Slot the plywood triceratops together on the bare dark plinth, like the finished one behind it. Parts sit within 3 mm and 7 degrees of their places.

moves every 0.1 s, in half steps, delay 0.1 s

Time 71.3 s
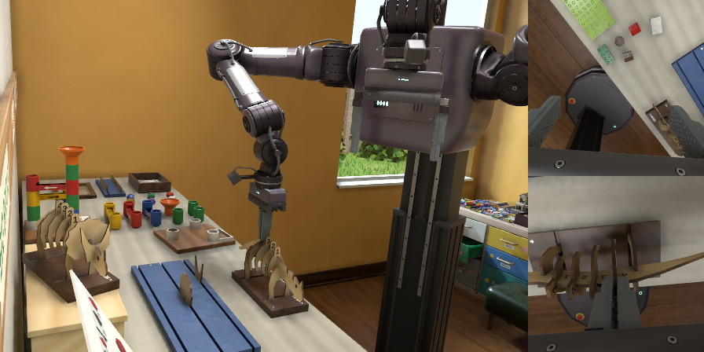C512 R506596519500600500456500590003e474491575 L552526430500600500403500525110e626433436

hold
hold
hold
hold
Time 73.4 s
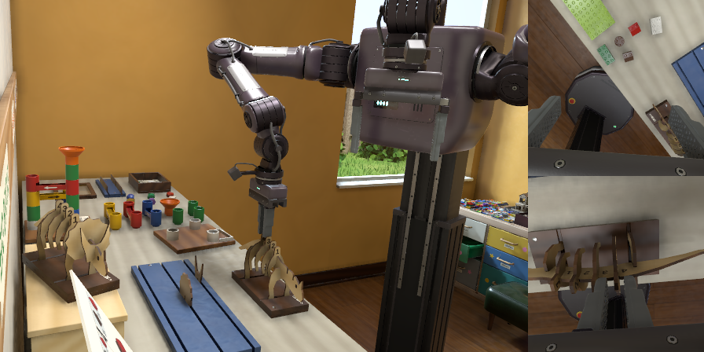C512 R506592519500600500457500590016e474489577 L552526430500600500403500525110e626433436

R494472500500524500500
R486478498500532500500
R478484496500536500500e502488507
R469488493500538500500
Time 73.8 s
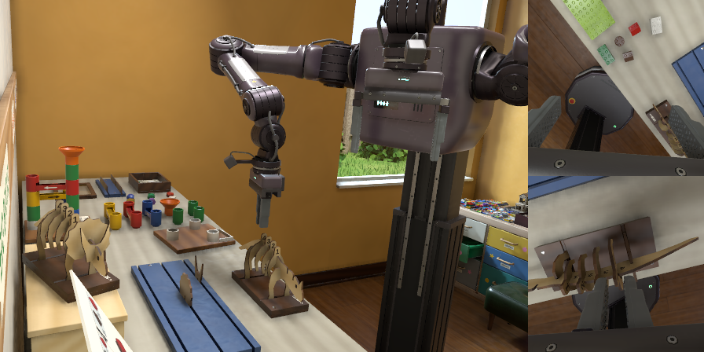C512 R503587519500600500478501598016e475487579 L552526430500600500403500525110e626433436

R463494492500538500500
R461498491500538500500
R460504493502538501500
R458506493501538502500
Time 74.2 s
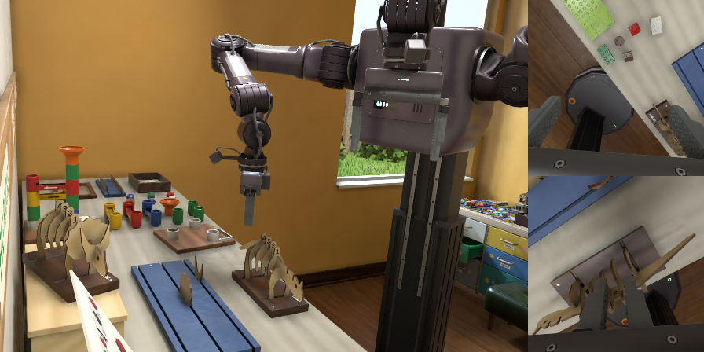C512 R494587517500600500507500600016e475487581 L552526430500600500403500525110e626433436

R459510491499538502500
R459512491500538500500
R458516493500538500500
R457518492499538502500
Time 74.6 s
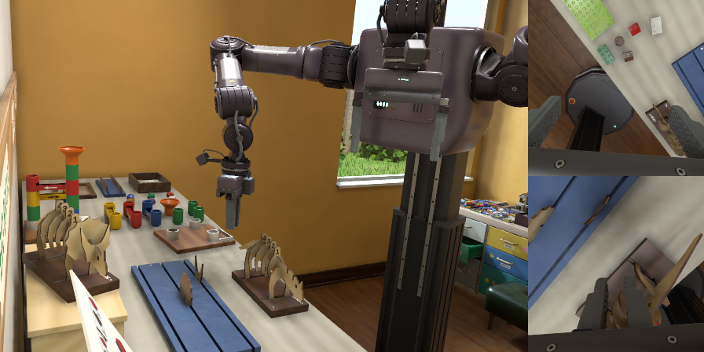C512 R484590515500600500536500593016e475488580 L552526430500600500403500525110e626433436

R458522493500536500500
R459524491500536500500e495506482
R463526490499538502500e495506480
R467528493499538502500e497508482
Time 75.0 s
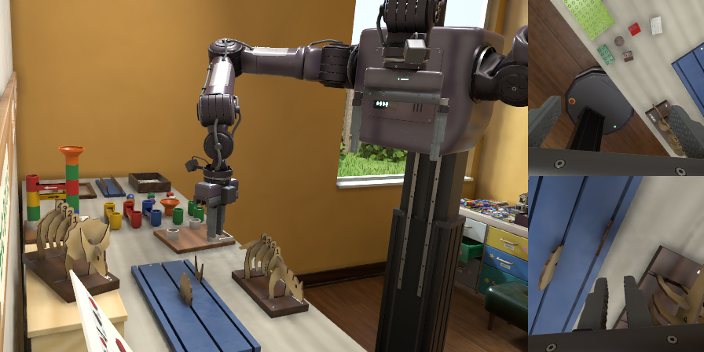C512 R475596513500600500561500579016e474490577 L552526430500600500403500525110e626433436

R474532495500538500500
R482534497500538500500
R490536499499538502500
R496538499499536502500
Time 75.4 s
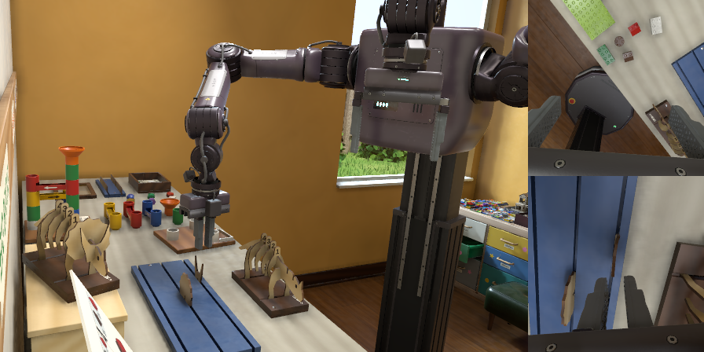C512 R470604512500600500582500558016e474494574 L552526430500600500403500525110e626433436

R501542498500528500500
R502546499500518500500
R502546501
R502544501498502501500
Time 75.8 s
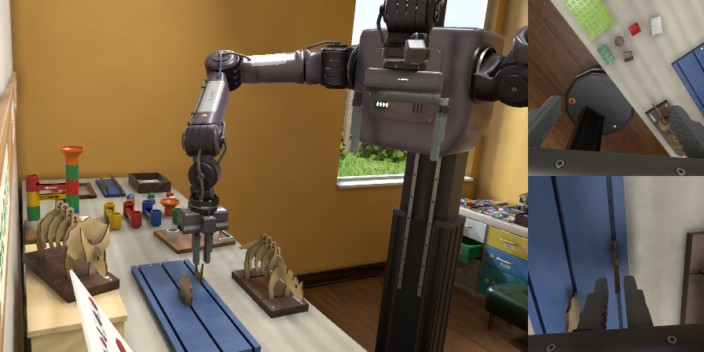C512 R470614512500600501589500545016e474499571 L552526430500600500403500525110e626433436

R504536501
R503528503500500500500
R502514501
hold
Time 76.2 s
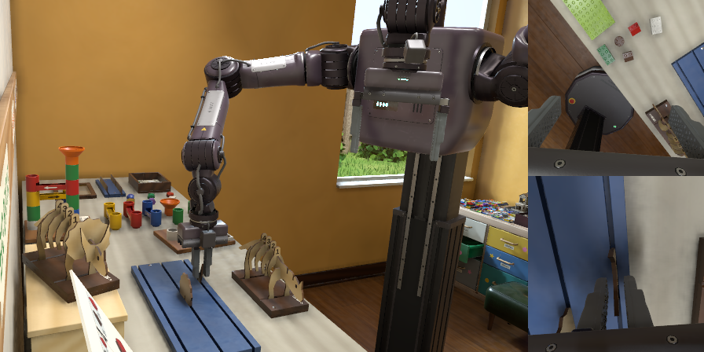C512 R470620512500600500589500545016e474502569 L552526430500600500403500525110e626433436

R502498499
hold
R502498501500500500484
hold
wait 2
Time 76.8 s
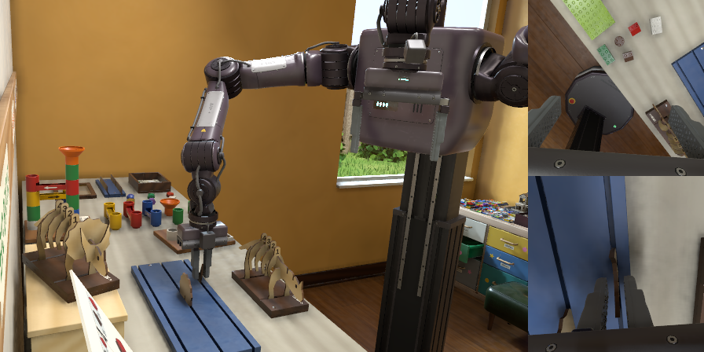C512 R470620512500600500589500545007e474503569 L552526430500600500403500525110e626433436

R502496501
R502488501
R502478501e498488499
R504468501500494500500e497478503
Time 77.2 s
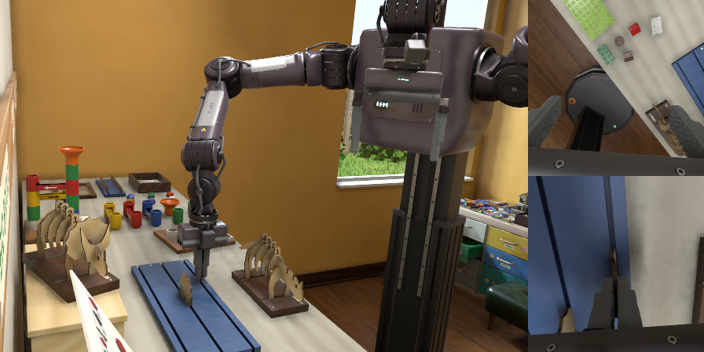C512 R470619512500600500589500545003e474501569 L552526430500600500403500525110e626433436

R506464500500488500500
R514462496500478500500
R523462492500468500500
R535464487502462501500
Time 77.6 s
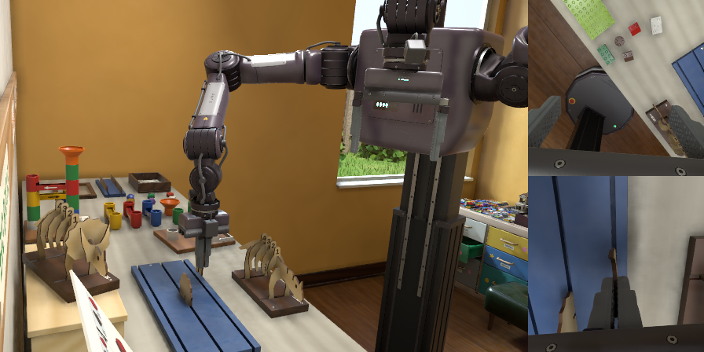C512 R472611511500600500583500556003e474497571 L552526430500600500403500525110e626433436

R547466482499462502500
R556466478500462500500
R560468477500462500500
R561468473500462500500
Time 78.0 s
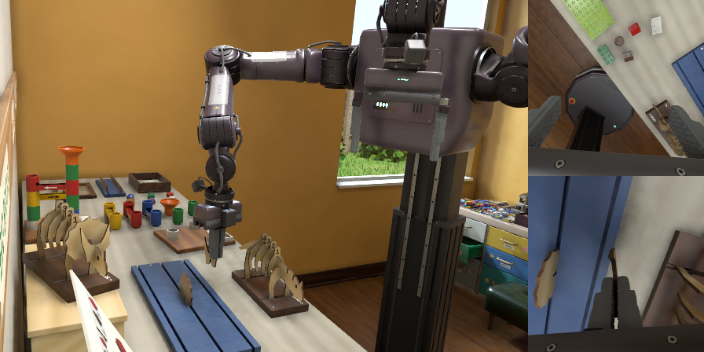C512 R482604507500600500563500578003e473494568 L552526430500600500403500525110e626433436

R563470476500462500500e498484462
R563472476500462500500
R565474476500462500500
R565478475500462500500
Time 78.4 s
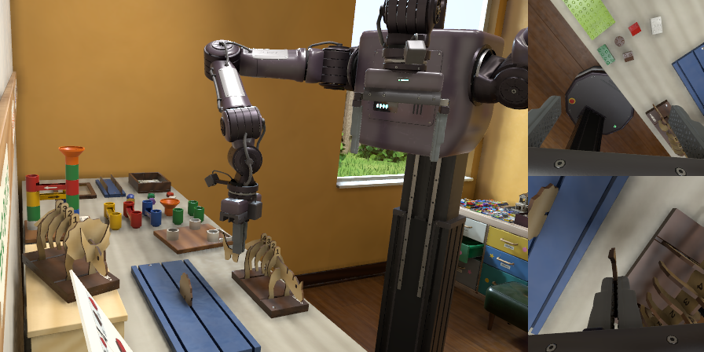C512 R495598501500600500538500593003e473491560 L552526430500600500403500525110e626434437

R563480474500462500500
R561482475500462500500
R563486476500464500500
R563490476500464500500
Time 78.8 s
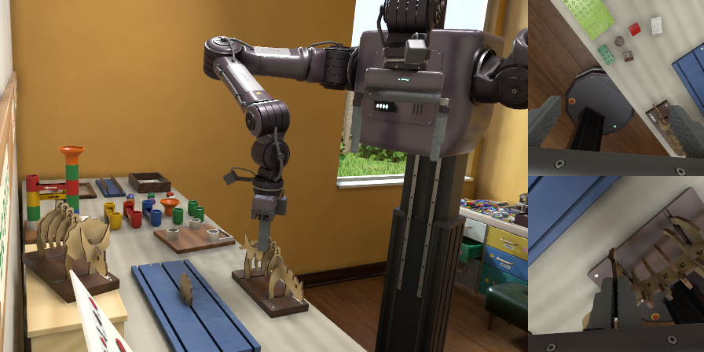C512 R509594495500600500510500600003e475490549 L552526430500600500403500525110e626434437

R561492475500462500500e515494438
R556496476501462498500
R551502481501462498500
R541506487500462500500
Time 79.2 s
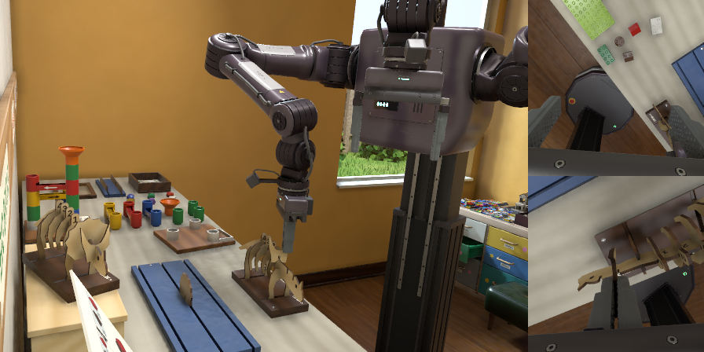C512 R522593490500600500481500598003e478490537 L552526430500600500403500525110e626433436

R530506490499464502500
R518510495500472500500
R509512498500482500500
R501510502498492499500
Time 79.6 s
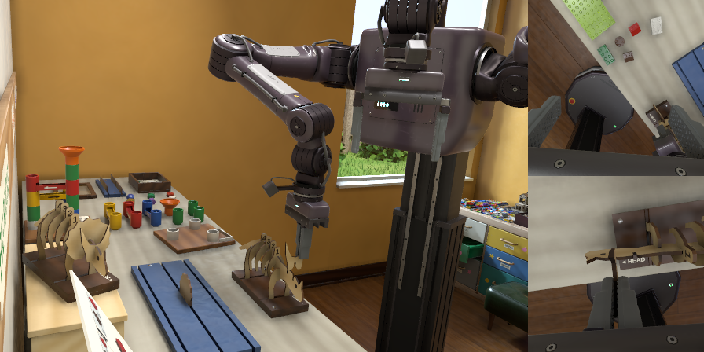C512 R527595488500600501458500591003e480491531 L552526430500600500403500525110e626433436

R499506502
hold
R501500502500500500500
hold
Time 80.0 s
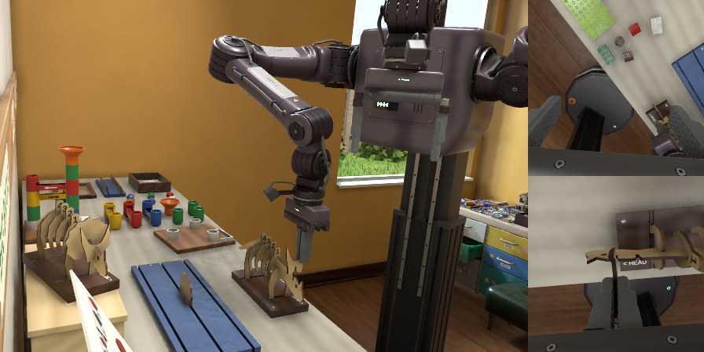C512 R527596488500600500456500590003e480491532 L552526430500600500403500525110e626433436

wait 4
R499500502
hold
hold
hold
R501502502
R501506504502498501500
R501510504
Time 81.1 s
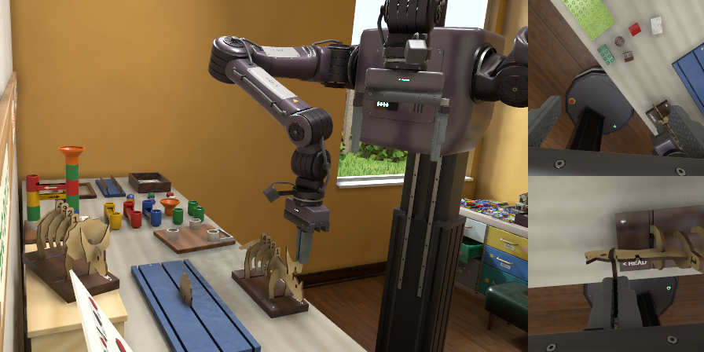C512 R527597488500600500455500590003e480492532 L552526430500600500403500525110e626433436

R499512502
R502514501
R501516502
R501514502
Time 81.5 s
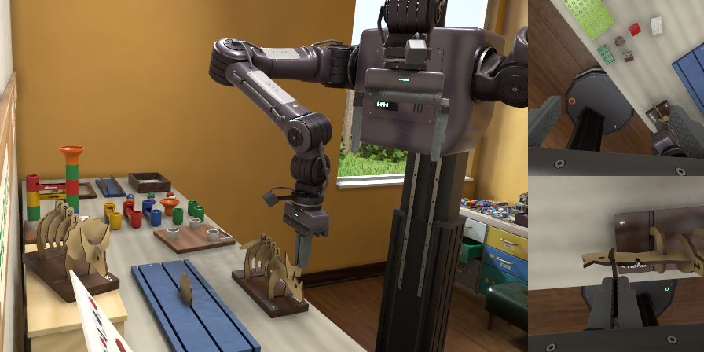C512 R527600488500600501455499589003e481494531 L552526430500600500403500525110e626433436

R500512500
R502512501
R501512502
R499510502
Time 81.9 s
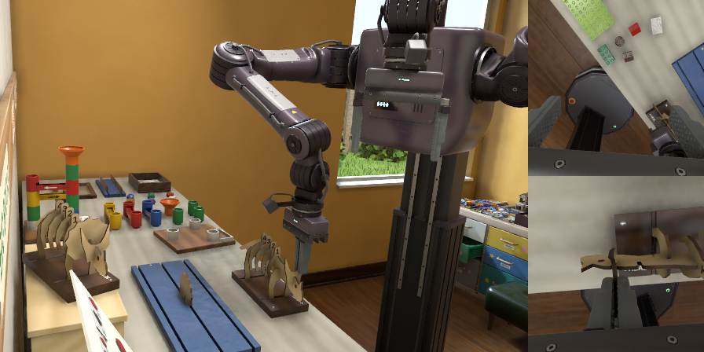C512 R527603488500600501455499589003e481496530 L552526430500600500403500525110e626433436

R499506502
hold
hold
hold
